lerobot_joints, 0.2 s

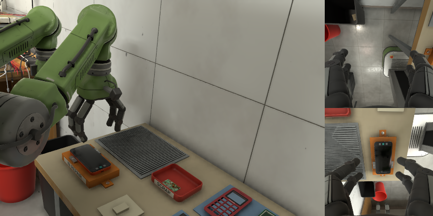R joints -33 -14 79 52 109 160 -38, 431 27 860, 0 0 -100, -100 0 0, 78, tips 19 -47 147, 18 47 147, -18 47 147, -18 -47 147. L joints 17 -36 89 59 59 -146 132, 421 300 826, 0 0 -100, 0 -100 0, 126, tips 18 74 147, 18 -74 147, -18 -74 147, -18 74 147. Torso joints 620. Base. Camera 103 -520 1205, 65 65 -40, 73 -67 10
{"right_j1.pos": -32.6, "right_j2.pos": -13.9, "right_j3.pos": 78.8, "right_j4.pos": 52.5, "right_j5.pos": 109.0, "right_j6.pos": 160.4, "right_j7.pos": -38.2, "right_grip.pos": 62, "right_thumb_x.pos": 18.5, "right_thumb_y.pos": -47.5, "right_thumb_z.pos": 146.6, "right_index_x.pos": 18.4, "right_index_y.pos": 46.8, "right_index_z.pos": 146.7, "right_middle_x.pos": -18.4, "right_middle_y.pos": 46.8, "right_middle_z.pos": 146.7, "right_ring_x.pos": -18.4, "right_ring_y.pos": -46.6, "right_ring_z.pos": 146.8, "left_j1.pos": 16.6, "left_j2.pos": -35.7, "left_j3.pos": 88.8, "left_j4.pos": 59.0, "left_j5.pos": 58.7, "left_j6.pos": -146.2, "left_j7.pos": 132.1, "left_grip.pos": 100, "left_thumb_x.pos": 18.4, "left_thumb_y.pos": 74.0, "left_thumb_z.pos": 146.6, "left_index_x.pos": 18.4, "left_index_y.pos": -74.1, "left_index_z.pos": 146.5, "left_middle_x.pos": -18.4, "left_middle_y.pos": -74.1, "left_middle_z.pos": 146.5, "left_ring_x.pos": -18.4, "left_ring_y.pos": 74.1, "left_ring_z.pos": 146.5, "t1.pos": 619.9, "forward.pos": 0.0, "left.pos": 0.0, "turn_left.pos": 0.0}

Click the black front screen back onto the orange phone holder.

{"right_j1.pos": -31.2, "right_j2.pos": -13.4, "right_j3.pos": 84.1, "right_j4.pos": 47.1, "right_j5.pos": 107.0, "right_j6.pos": 162.5, "right_j7.pos": -41.6, "right_grip.pos": 64, "right_thumb_x.pos": 18.5, "right_thumb_y.pos": -48.4, "right_thumb_z.pos": 146.6, "right_index_x.pos": 18.4, "right_index_y.pos": 48.1, "right_index_z.pos": 146.6, "right_middle_x.pos": -18.4, "right_middle_y.pos": 48.1, "right_middle_z.pos": 146.6, "right_ring_x.pos": -18.4, "right_ring_y.pos": -47.1, "right_ring_z.pos": 146.7, "left_j1.pos": 16.6, "left_j2.pos": -35.7, "left_j3.pos": 88.8, "left_j4.pos": 59.0, "left_j5.pos": 58.7, "left_j6.pos": -146.2, "left_j7.pos": 132.1, "left_grip.pos": 100, "left_thumb_x.pos": 18.4, "left_thumb_y.pos": 74.0, "left_thumb_z.pos": 146.6, "left_index_x.pos": 18.4, "left_index_y.pos": -74.1, "left_index_z.pos": 146.5, "left_middle_x.pos": -18.4, "left_middle_y.pos": -74.1, "left_middle_z.pos": 146.5, "left_ring_x.pos": -18.4, "left_ring_y.pos": 74.1, "left_ring_z.pos": 146.5, "t1.pos": 619.9, "forward.pos": 0.0, "left.pos": 0.1, "turn_left.pos": 0.0}
